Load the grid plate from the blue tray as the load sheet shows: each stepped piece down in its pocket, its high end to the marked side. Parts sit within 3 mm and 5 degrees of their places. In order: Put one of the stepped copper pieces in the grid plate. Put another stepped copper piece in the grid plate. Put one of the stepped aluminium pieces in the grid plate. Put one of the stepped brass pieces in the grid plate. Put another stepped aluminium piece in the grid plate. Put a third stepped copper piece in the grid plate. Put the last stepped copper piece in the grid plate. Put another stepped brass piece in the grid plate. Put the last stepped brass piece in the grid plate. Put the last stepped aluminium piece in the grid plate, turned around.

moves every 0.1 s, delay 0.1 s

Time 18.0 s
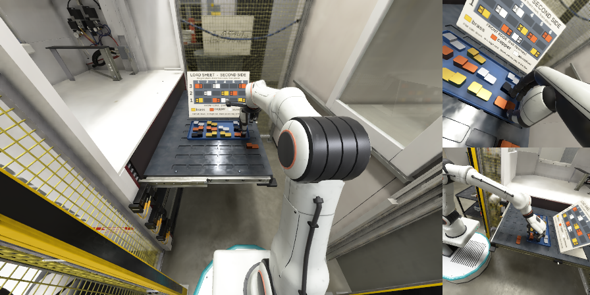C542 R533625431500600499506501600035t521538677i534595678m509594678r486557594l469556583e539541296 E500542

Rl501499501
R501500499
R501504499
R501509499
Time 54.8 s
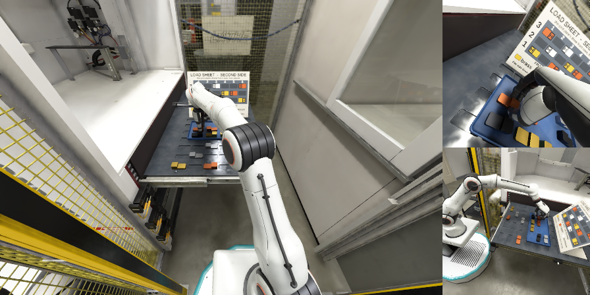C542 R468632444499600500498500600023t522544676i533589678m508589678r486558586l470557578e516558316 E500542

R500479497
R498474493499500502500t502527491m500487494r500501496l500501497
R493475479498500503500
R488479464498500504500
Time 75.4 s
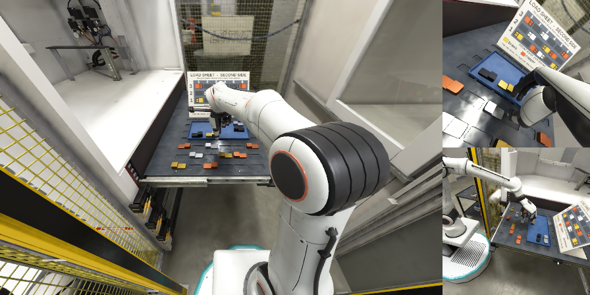C542 R494621415501600498499502600034t521539676i533594678m509594678r486557592l469556584e533537284 E500542

R490506539502500501500
R494508525
R498508512
R500504503
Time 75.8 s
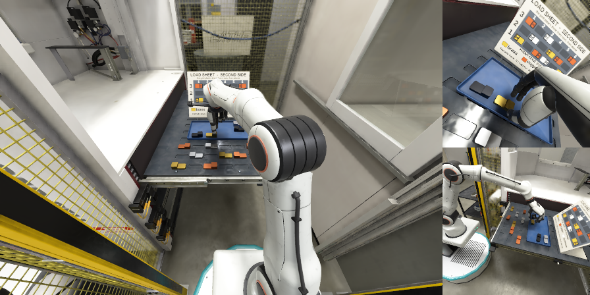C542 R490625430500600498499502600034t521539676i533595678m509594678r486557594l470555585e528544299 E500542

hold
hold
hold
R500505499
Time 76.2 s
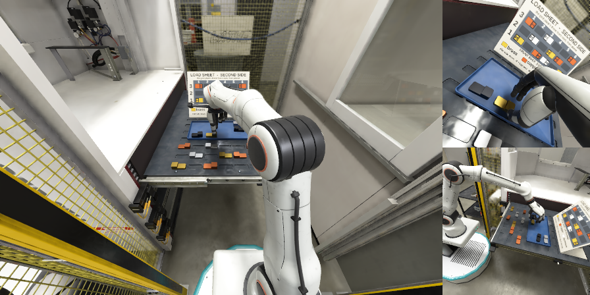C542 R490625430500600500499500600034t521539676i533595678m509594678r486557594l470555585e527544300 E500542

R500509499
R501511499
R501509500
R501507499
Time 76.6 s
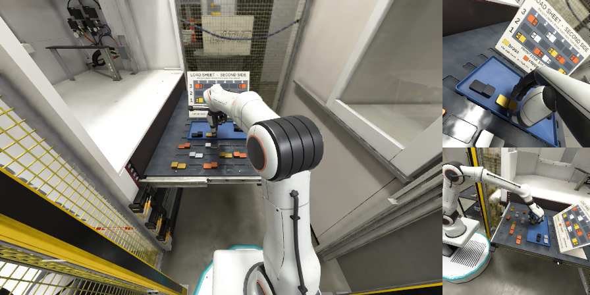C542 R490629430500600500499500600034t521539676i533595678m509594678r486557594l470555585e527544300 E500542

R501504499
hold
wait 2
Rt500504500i500495500m500496500
R500500499
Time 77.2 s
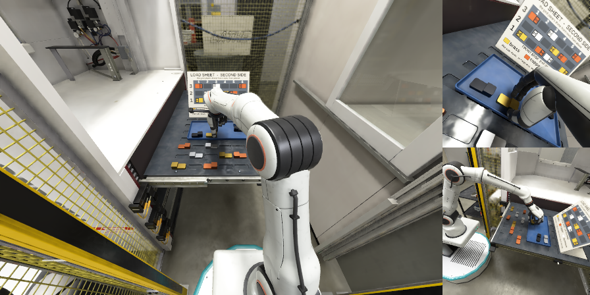C542 R490631430500600500499500600034t521539676i533595678m509594678r486557594l470555585e527545301 E500542

Rt500504500i500495500m500496500
Rt500499500i500496500m500495500
Rt501505498i500498499m500498499r500500499
Rt502517495i499493497m500494497r500501496l500501497
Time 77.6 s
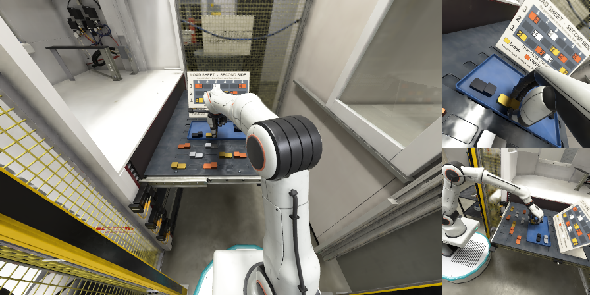C542 R490632430500600500499500600027t521541677i534589678m509589678r486557594l470555585e527545301 E500542

R501499499t503528491i498489496m499490495r500500496l501500496
Rt503529491i498487496m499489495r500500496l501501496
Rm499488495r500500496l501501496
R501497499r500500496
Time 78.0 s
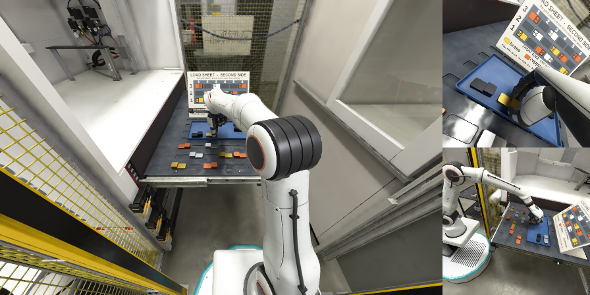C542 R490632430500600500499500600023t521544676i533589677m509589677r486557589l470556580e527545301 E500542

R501493499r500501496l501501497
R501488499r500501496l500501497
R502481498500500501500
R506477495t502526491r499501496l500501497
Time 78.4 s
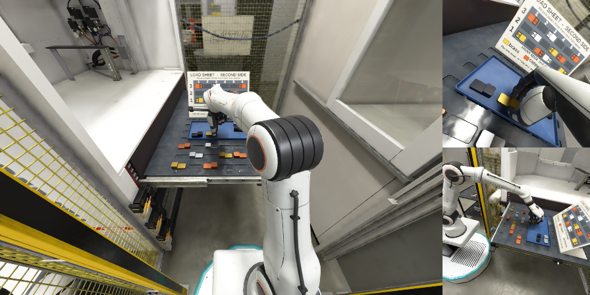C542 R490629430500600500499500600023t521544676i533589678m509589677r486558584l470558576e527544300 E500542

R516476485500500502500
R526479474499499502500r499501497l500501497
R534486466499500502500
R537494463498500502500r500502499
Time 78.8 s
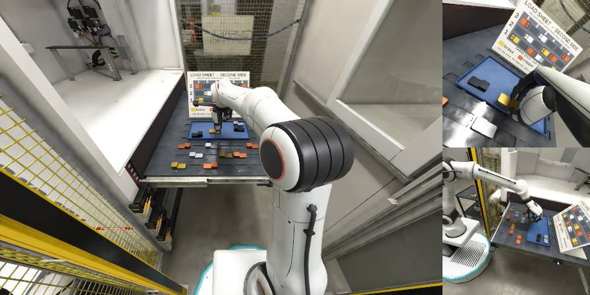C542 R498620422498600499499501600023t521544676i533589678m509589677r486558581l469559573e531541292 E500542

R537499463498500502500
R538499463498500502500
R538499462498500502500r499502499
R538499462497499502500
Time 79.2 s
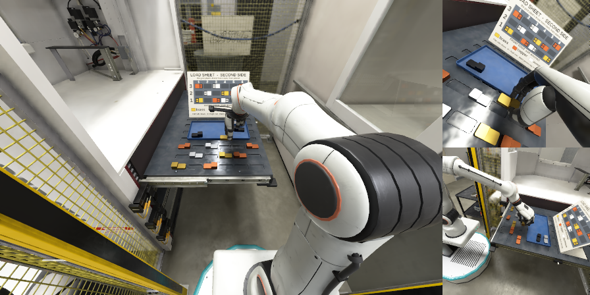C542 R513620407494600498499502600023t521544676i533589678m509589677r486560580l469559572e538535276 E500542

R538499462497499503500
R538499462
R538499462498500502500
R537499462497500502500
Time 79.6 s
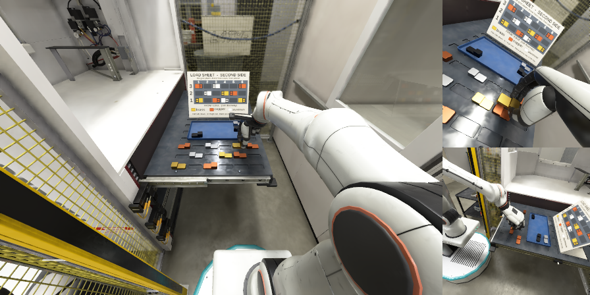C542 R529620391490599497498503600023t521544676i533589678m509589677r485561579l469559572e540534260 E500542

R538501462
R536505464497500501500
R529513471
R521520479498500501500
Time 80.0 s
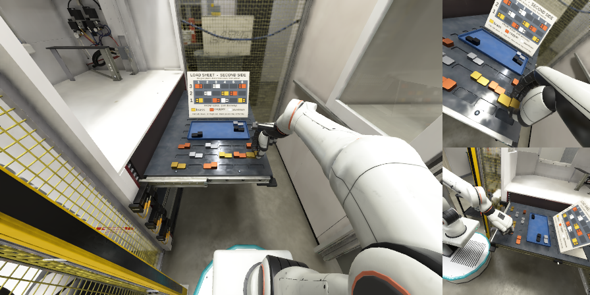C542 R545621375487599495499505600023t521544676i533589678m509589677r485561579l469559572e538535247 E500542

R512520489
R505515496
R501508499
hold
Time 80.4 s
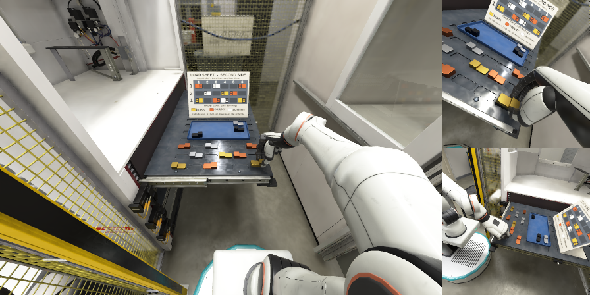C542 R549629371487599494498506600023t521544676i533589678m509589677r485561579l469559572e536536246 E500542

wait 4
R500499500
hold
hold
hold
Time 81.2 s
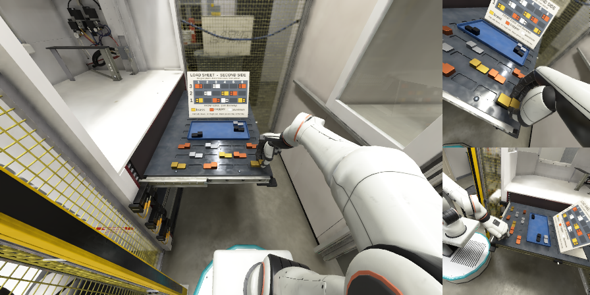C542 R549630371487599493498506600023t521544676i533589678m509589677r485561579l469559572e536536246 E500542

R500501500499500500500
R499504500
R499506500499500501500
R500505500
R503503501
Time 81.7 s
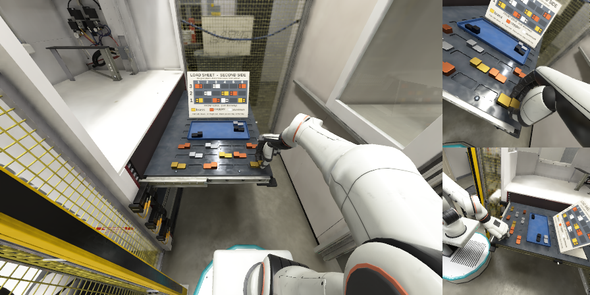C542 R549631371487599492498508600023t521544676i533589678m509589677r485561579l469559572e537535247 E500542

R504501502501500500500
R502500500504500498500
R499501497506501496500
R497502496505501494500
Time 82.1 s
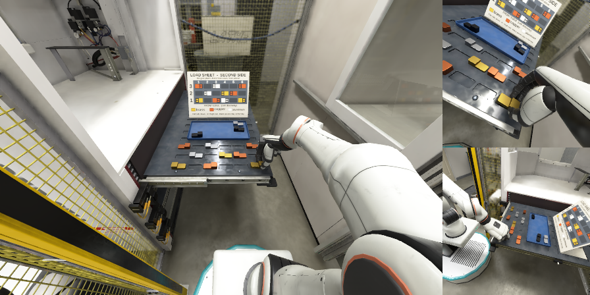C542 R549633372488599494498506600023t521544676i533589678m509589677r485561579l469559572e536535247 E500542

R497502497503500493500
R498500499
hold
Rt501526492i498486496
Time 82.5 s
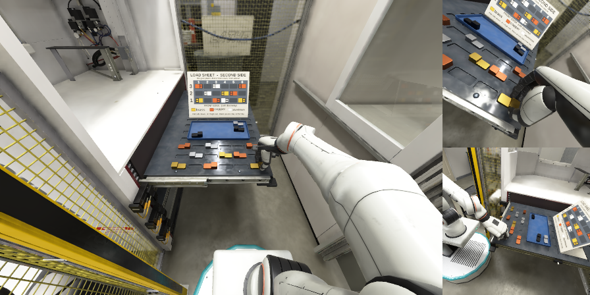C542 R549634371496600499499501600023t521544676i533589678m509589677r485561579l469559572e536536242 E500542

R500499500500500500500
hold
hold
R500500500t501520494i499490497m500491497
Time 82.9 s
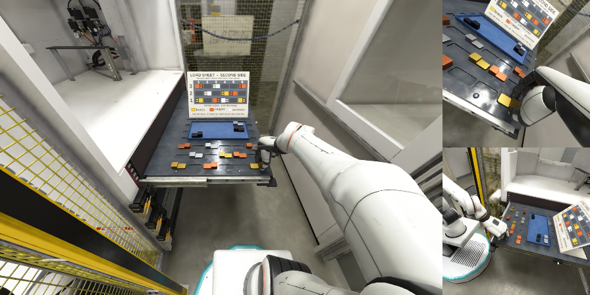C542 R549634371496600499499501600023t521544676i533589678m509589677r485561579l469559572e536536242 E500542

Rt500507498i500496499m500497499
R500499499t500499500i500501500m500501500
Rt500499500i500502500m500501500
Rt500498500i500502500m500502500
R500499500t500498500i500502500m500502500
R500496500t500498500i500502500m500502500
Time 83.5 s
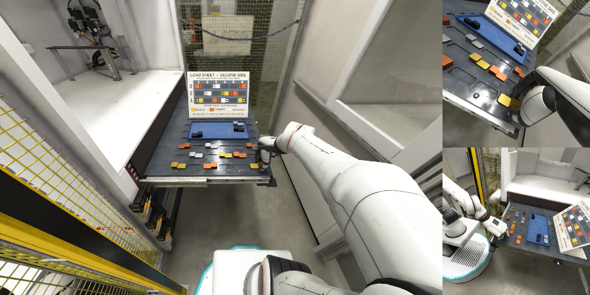C542 R549634371496600499499501600028t520542676i534591678m509591677r485561579l469559572e536536242 E500542

R500491500t500498500r500499502l500499502
R500484501i500502500m500501500r500500505
R499478505t501499500m500501500r501498505l500497507
R495476519r501497509l500499504
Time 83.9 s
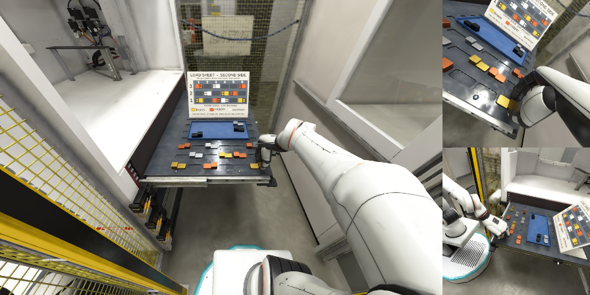C542 R549630371496600500499500600032t520539676i534593678m509593677r485560582l468558574e536537241 E500542

R491479535500499499500l501498507
R488488546r499501505l502499506
R487495550r499500503
R486499551501500500500r500500503
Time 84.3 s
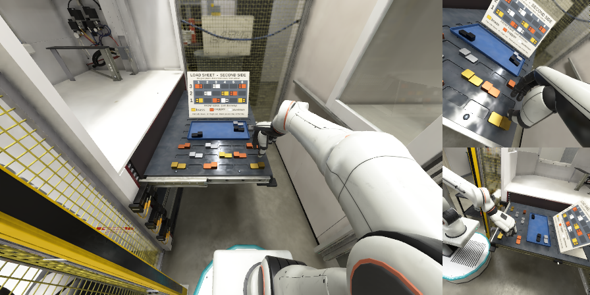C542 R545622385497600499498501600033t521539676i534594678m509594677r486558590l469556582e539535252 E500542

R486499552502500499500r500499502l500500501
R486499552l500500501
R486500552503499500500
R486500551503499500500
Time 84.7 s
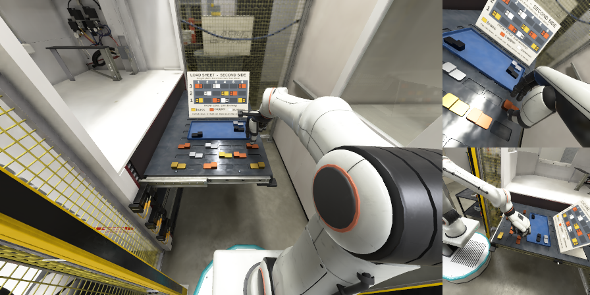C542 R539621407498600498498502600033t521539676i534594678m509594677r486558593l470555584e541535273 E500542

R486499551
R485499553503500500500
R486499552r500500501
R486499552
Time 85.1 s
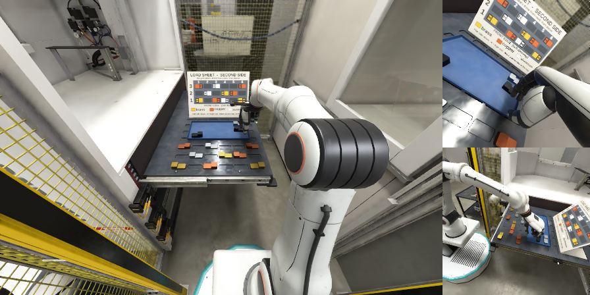C542 R533622430499600499497501600033t521539676i534594678m509594677r486558593l469555585e540541294 E500542

R487500550502500499500
R488502545
R489505539503500500500
R494508526
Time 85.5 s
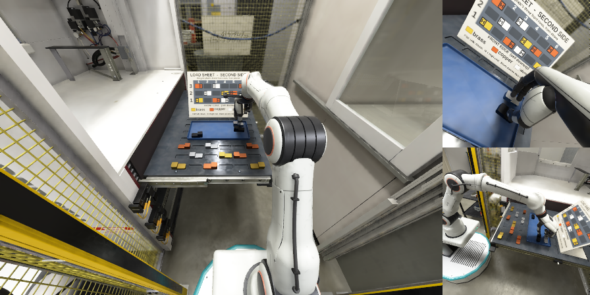C542 R527622451500600499497501600033t521539676i534594678m509594677r486558594l469555585e538552314 E500542

R498509513
R500505504
hold
hold
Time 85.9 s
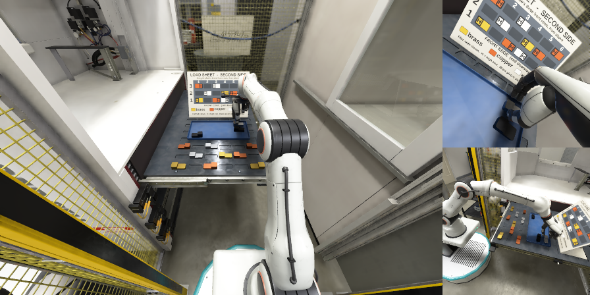C542 R525626458500600501497499600033t521539676i534594678m509594677r486558594l469555585e537558321 E500542

hold
hold
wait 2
R501498498
hold
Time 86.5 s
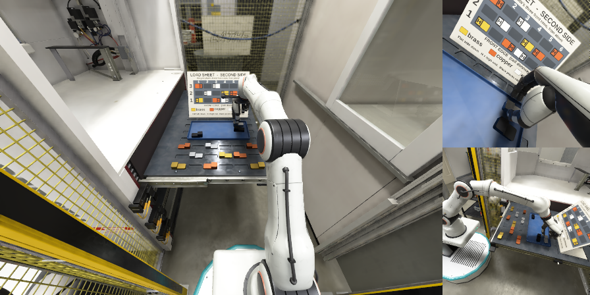C542 R525626459500600502497498600033t521539676i534594678m509594677r486558594l469555585e537557320 E500542

hold
hold
R500504500
R500509500
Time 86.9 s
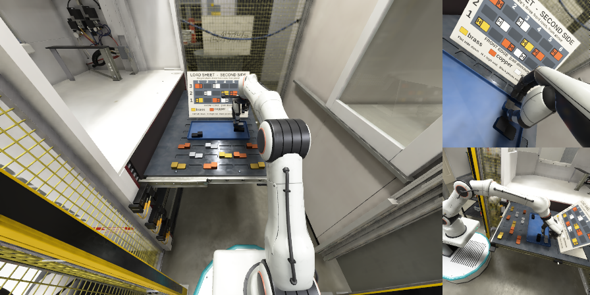C542 R525626458500600502497498600033t521539676i534594678m509594677r486558594l469555585e537557320 E500542

R500511499
R500509499
R500506499
R500504499
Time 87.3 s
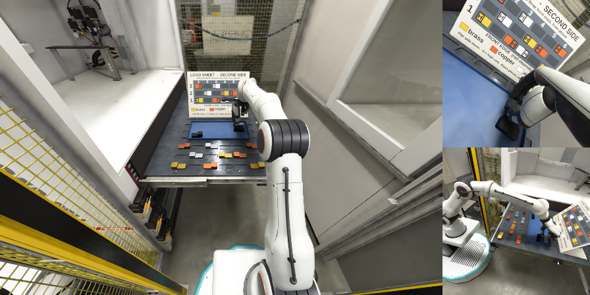C542 R525630458500600502497498600033t521539676i534594678m509594677r486558594l469555585e537557321 E500542

hold
R500500499t500498501
hold
hold
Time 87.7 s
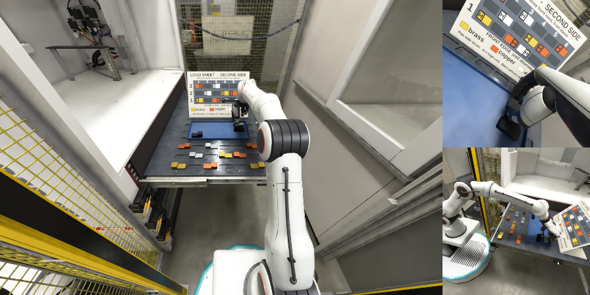C542 R525631459500600502497498600033t521540676i534594678m509594677r486558594l469555585e537558321 E500542

hold
R501500499t500502500i500497500m500498500
R501501499t500505500i500495500m500496500
Rt500505500i500495500
Rt500505500i500495500m500496501
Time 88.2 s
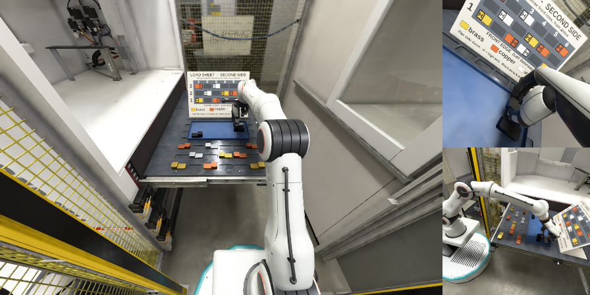C542 R525632459500600502497498600029t521541677i534592678m509592677r486558594l469555585e537558321 E500542

Rt500505498i499497499m500499499r500500499
Rt501516495i499492497m500494497r500500496l501501497
Rt503526491i498488496m499489495l501501496
Rt503528491i498487496m499488495r500500496
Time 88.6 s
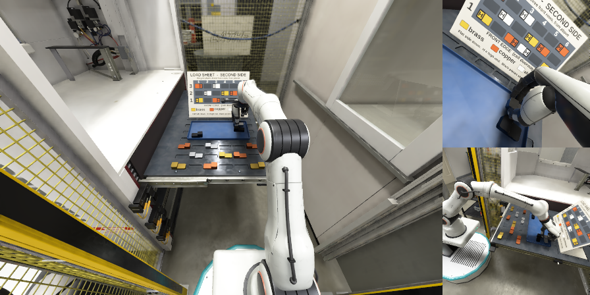C542 R525632458500600502497498600025t521544676i534590678m509591677r486558593l470556584e537558321 E500542

Ri498486496m499487495r500500496l501501496
R500497499t503527491r500500496
R500493499r500501496l501501497
R501488499r500501496l500501497
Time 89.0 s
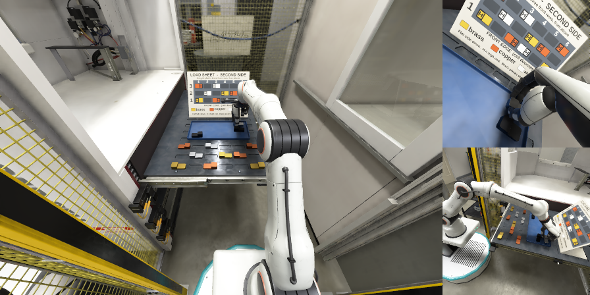C542 R525632458500600502497498600023t521545676i534589678m509590677r486558587l470557579e537558321 E500542

R501485499
R500484498500501500500r500501496l500501497
R499483492500507500500
R498481484500514499500r500501497l500501497
